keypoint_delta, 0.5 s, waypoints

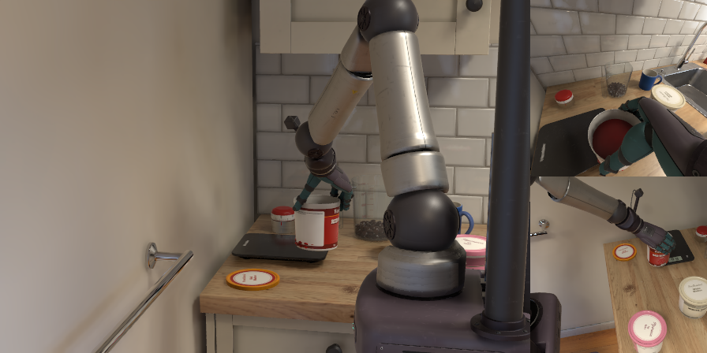R 111 496 1845, -32 86 39, 80 3 60, 94, tips 14 -9 124, 22 101 125, 3 99 126, -13 97 121, -27 96 107. Camera 642, 0 23 97, 100 1 0

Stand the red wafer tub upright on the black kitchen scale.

R415510591509500500479499491t500522503i498490502m501489500r500497501l500500500
